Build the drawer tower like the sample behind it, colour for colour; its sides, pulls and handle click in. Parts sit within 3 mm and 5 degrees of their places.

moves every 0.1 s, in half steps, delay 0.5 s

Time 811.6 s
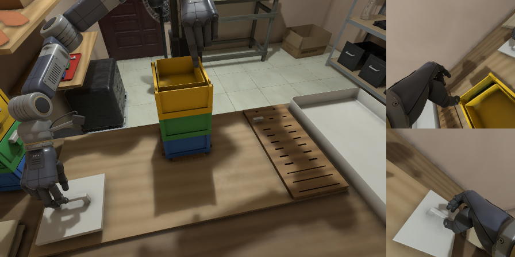C545 R411628316502600491524491403026t515526624i523567625m506567625r490541566l478539560e393563421 L502558368507599492495508600036t515487625i515417626m506456575r490460566l479461560e570525414

L568560527501538499500t500502500i499500500r500500501e568544579
L566560531503538497500i499500500
L564558534503538497500t500502500i500499500
L559558536501538499500l500499500
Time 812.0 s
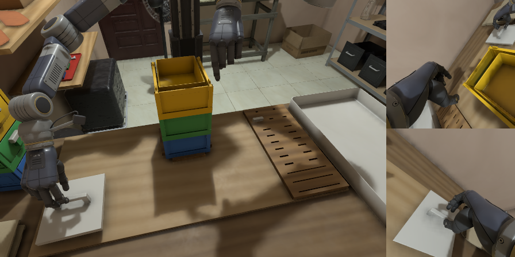C545 R411628316502600491524491403026t515526624i523567625m506567625r490541566l478539560e393563421 L517571371506599491524507597030t515484624i515421626m506456574r490460566l479461559e592536425

L558560540501538499500
L555560543500538497500e527524577
L554560547500538497500e521516571
L551560550500538497500e512520566
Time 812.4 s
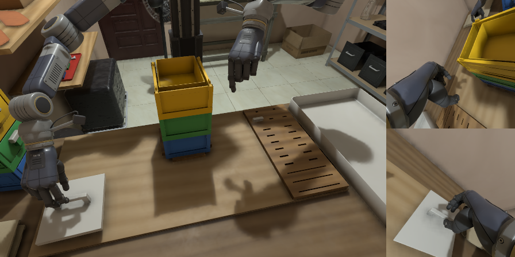C545 R411628316502600491524491403026t515526624i523567625m506567625r490541566l478539560e394563421 L531584377505600491550505586031t515485624i514422625m506456574r490460566l479462559e608545442

L549558553500538497500e507526566
L549558556501538496500
L548562558501538496500
L545566558500538497500
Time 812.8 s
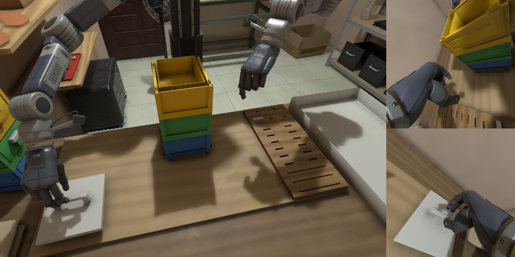C545 R411628316502600491524491403026t515526624i523567625m506567625r490541566l478539560e394563421 L543597386504599491573504569031t515485624i515421625m506456574r490460567l478461559e615552461

L542576552500534497500
L536586544500530497500e488528525
L524588530500520497500e486528512
L513578518501512499500e485528502
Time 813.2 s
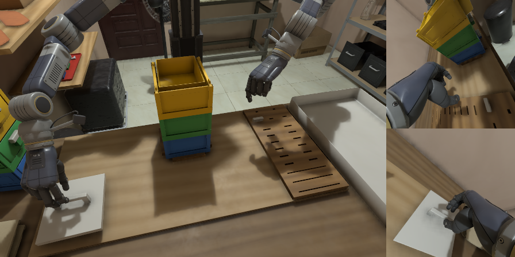C545 R411628316502600491524491403026t515526624i523567625m506567625r490541566l478539560e394563421 L554610397503599490589502546031t515485624i515421625m506456574r490460567l478461559e618557476

L506556508
L502534504
L500516503
L501504501499500499500
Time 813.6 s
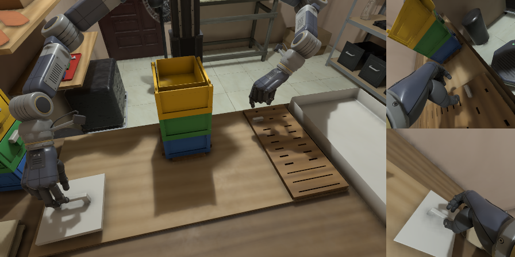C545 R411628316502600491524491403026t515526624i523567625m506567625r490541566l478539560e394563421 L562628407502599489597501524031t515485624i515421625m506456574r490460567l478461559e615564486

L501498501
hold
hold
L500506500
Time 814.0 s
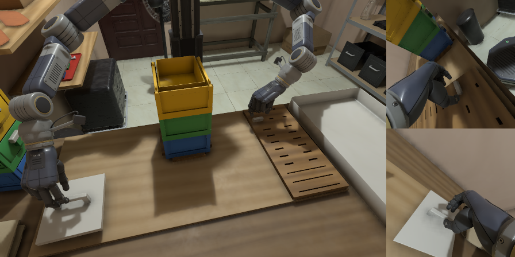C545 R411628316502600491524491403026t515526624i523567625m506567625r490541566l478539560e394563421 L563639409502600490598500521031t515485624i515421625m506456574r490460567l478461559e613569487

L499514499
L499522501
L500526503
L499522501
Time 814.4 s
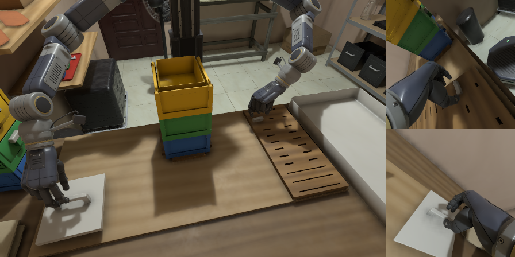C545 R411628316502600491524491403026t515526624i523567625m506567625r490541566l478539560e394563421 L563639409502599490598500521031t515485624i515421625m506456574r490460567l478461559e612569487

L499516501
L500508503
hold
hold
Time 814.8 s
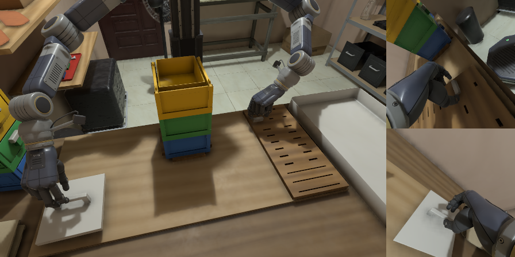C545 R411628316502600491524491403026t515526624i523567625m506567625r490541566l478539560e394563421 L563643408502599490598500521031t515485624i515421625m506456574r490460567l478461559e611571486

hold
hold
hold
L497500500
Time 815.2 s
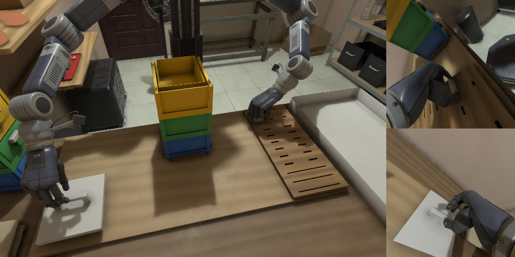C545 R411628316502600491524491403026t515526624i523567625m506567625r490541566l478539560e394563421 L563646408502599490598500521031t515485624i515421625m506456574r490460567l478461559e610573486

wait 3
Lt500495500i500505500
hold
Lt500495500i500505500
Lr500500499
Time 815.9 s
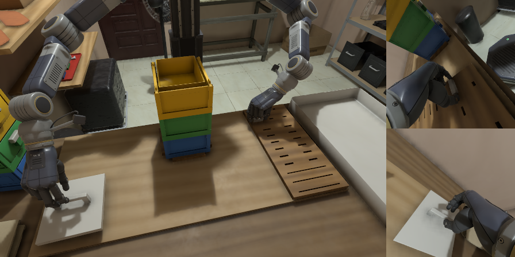C545 R411628316502600491524491403026t515526624i523567625m506567625r490541566l478539560e394563421 L563646408502599490598500521031t515485624i515421625m506456574r490460567l478461559e610573486

Lt501493499i501508499m500500498r500500498l501500499
Lt501491499i501509499m500500497r500500497l501500498
Lt500490498i501510498m500500497r500500497l500500497
Lt500489498i501511498m500500497r500500497
L500494503t500487498i501512498m500500497r500500497l500500498
L500484503t501486498i501513498m500500497l500499498
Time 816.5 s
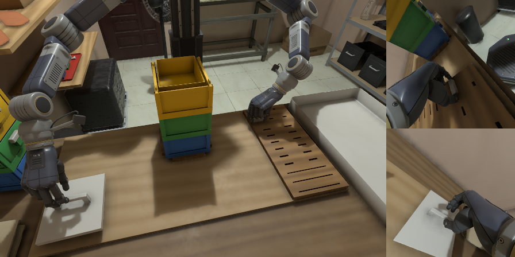C545 R411628316502600491524491403026t515526624i523567625m506567625r490541566l478539560e394563421 L563646408502599490598500521026t515482625i515425626m506456574r490460566l478461559e610573486

L500468500t502485497i502514497m500500497r500499498e513482495
L500452500e518474495
L500432503t502483496i502516496m500500498r500499498l500499498e518468498
L500414503t501482496i502517496m500499498e520462499
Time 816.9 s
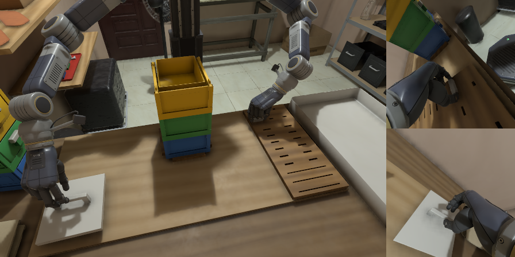C545 R411628316502600491524491403026t515526624i523567625m506567625r490541566l478539560e394563421 L563646408502599490598500521024t515481624i515427625m506456571r490460563l479461557e610573486

L500402503t501481496i502518496r500499498e521458498
L496396504t501480496i502519495m500499498l500500499e521456495
L485398510t501479495i502521495r499499498l500500499e520454496
L468404520t502478495i502521494m500500498l500500498e515458492
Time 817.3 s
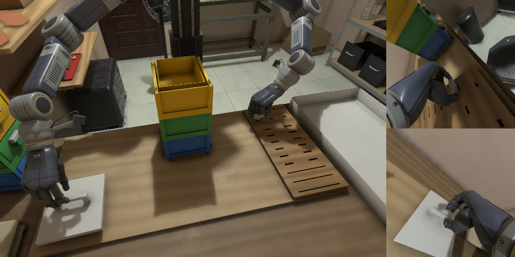C545 R411628316502600491524491403026t515526624i523567625m506567625r490541566l478539560e394563421 L563639408502599490598500521024t515481624i515427625m506456567r490459560l478460555e612569486

L450416530e512464492
L434432539e509470487
L422444543e505474474
L415450542i503521495r500499499e503478462
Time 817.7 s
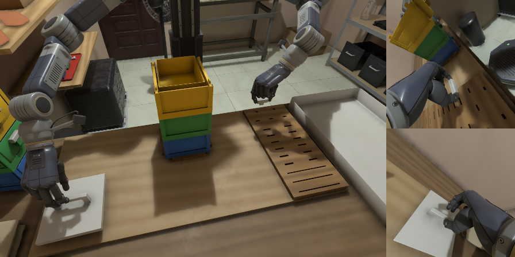C545 R411628316502600491524491403026t515526624i523567625m506567625r490541566l478539560e394563421 L562619408502599489598500521024t515480624i515427625m506455565r490458558l478459553e617560486

L412452536e499476442
L411452532501502501500
L410450526
L409450522
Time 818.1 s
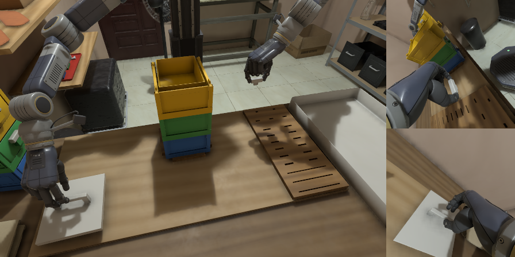C545 R411628316502600491524491403026t515526624i523567625m506567625r490541566l478539560e394563421 L552601414503599490598500521024t515480624i515427625m506455563r490458557l478459551e620552485

L407450515e461460380
L407452509e447454378
L405452502e432456380
L407452498e419452390
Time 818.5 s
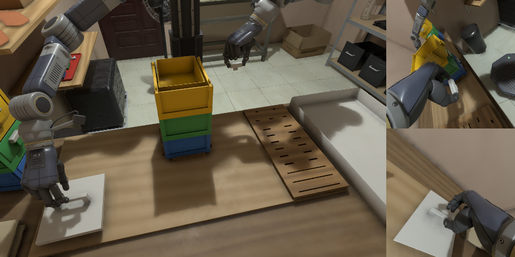C545 R411628316502600491524491403026t515526624i523567625m506567625r490541566l478539560e394563421 L533590422503599490598499520024t515480624i515427625m506455563r490457556l478459551e621546474

L405454494
L406458489
L415484489
L430524490e430502455
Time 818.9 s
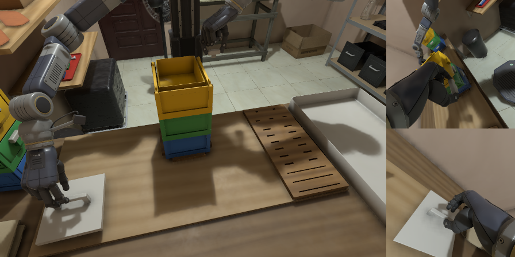C545 R411628316502600491524491403026t515526624i523567625m506567625r490541566l478539560e394563421 L513579424503599490598499520024t515480624i515427625m506455563r490457556l478459551e613538448

L456552492e461518475
L483556492
L501542490
L508520480
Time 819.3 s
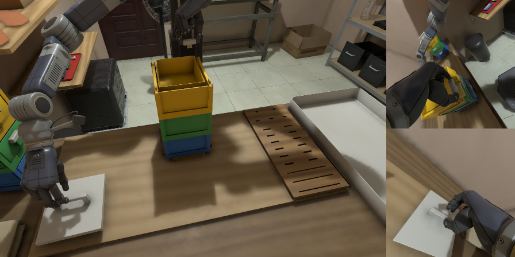C545 R411628316502600491524491403026t515526624i523567625m506567625r490541566l478539560e394563421 L492570422503599490598499520024t515480624i515427625m506455563r490457556l478459551e594528426

L510508474
L507502474
L506500476
L506500479
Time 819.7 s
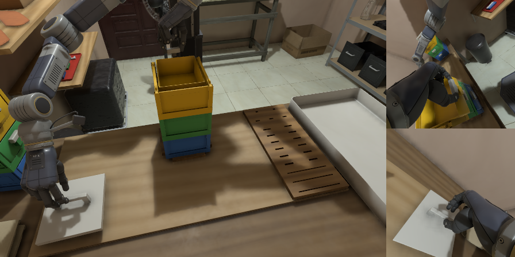C545 R411628316502600491524491403026t515526624i523567625m506567625r490541566l478539560e394563421 L481578420503600490598499520024t515480624i515427625m506455563r490457556l478459551e583530419

L506498484
hold
hold
hold
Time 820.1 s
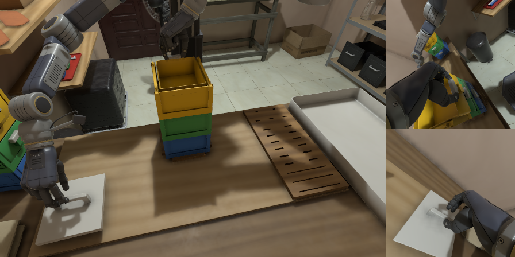C545 R411628316502600491524491403026t515526624i523567625m506567625r490541566l478539560e394563421 L482581414502599490598500520024t515480624i515427625m506455563r490457556l478459551e585533420

L500500503
hold
L503500503499502499500e503492500
hold
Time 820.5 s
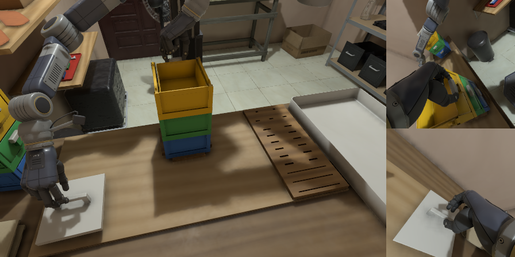C545 R411628316502600491524491403026t515526624i523567625m506567625r490541566l478539560e394563421 L483581410502600490598500520024t515480624i515427625m506455563r490457556l478459551e586534421

L503502506
L502506504
L503508503
L503510503t501478495l501499500
L502516504
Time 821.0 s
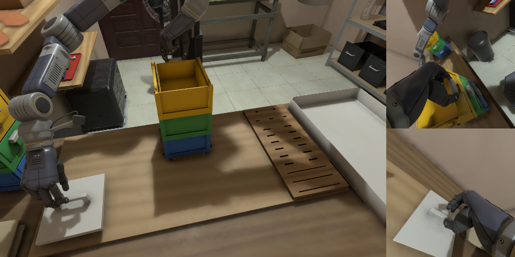C545 R411628316502600491524491403026t515526624i523567625m506567625r490541566l478539560e394563421 L483581410502599490598500519024t515480624i515427625m506455563r490457556l478459551e586533421

L500520503
L500512503
hold
L503502503
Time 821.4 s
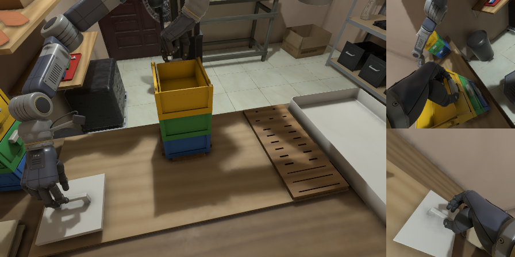C545 R411628316502600491524491403026t515526624i523567625m506567625r490541566l478539560e394563421 L483582410503599490598499519024t515480624i515427625m506455563r490457556l478459551e586533421

hold
hold
L503506503
hold
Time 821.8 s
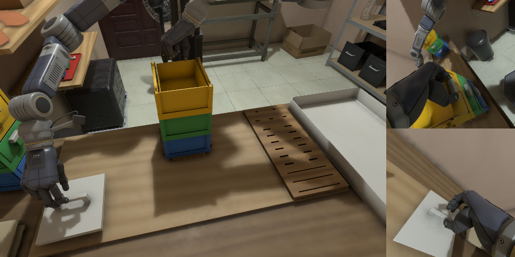C545 R411628316502600491524491403026t515526624i523567625m506567625r490541566l478539560e394563421 L483585411503599490598499519024t515480624i515427625m506455563r490457556l478458551e586535421

L503508500
hold
L501510501
L503512500
L503512500
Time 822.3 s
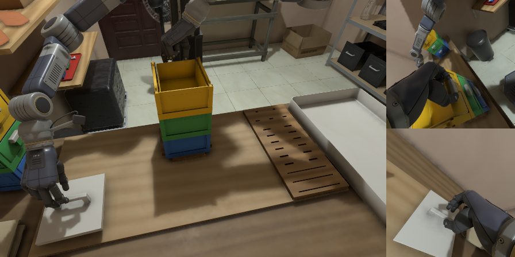C545 R411628316502600491524491403026t515526624i523567625m506567625r490541566l478539560e394563421 L483585411502599489598500519024t515480624i515427625m506455563r490457556l478458551e586535421

hold
hold
hold
L504506501
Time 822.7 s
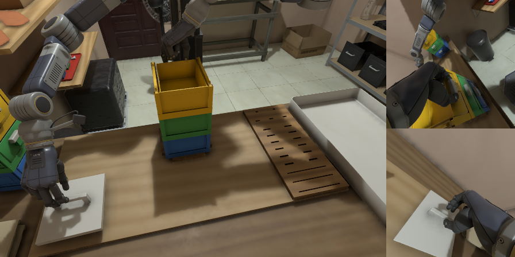C545 R411628316502600491524491403026t515526624i523567625m506567625r490541566l478539560e394563421 L483586411502599489598500519024t515480624i515428625m506455563r490457556l478458551e586536421

L503502503
L501496501
L503492503
L503492503
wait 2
L502498504
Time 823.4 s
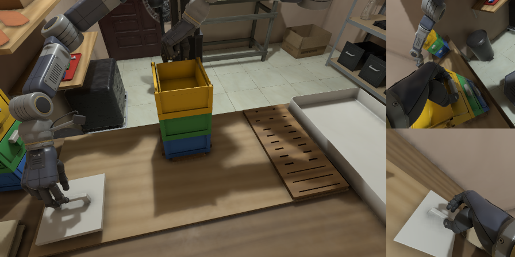C545 R411628316502600491524491403026t515526624i523567625m506567625r490541566l478539560e394563421 L483585411502599489598500519024t515480624i515427625m506455563r490457556l478458551e586536421

hold
hold
hold
hold
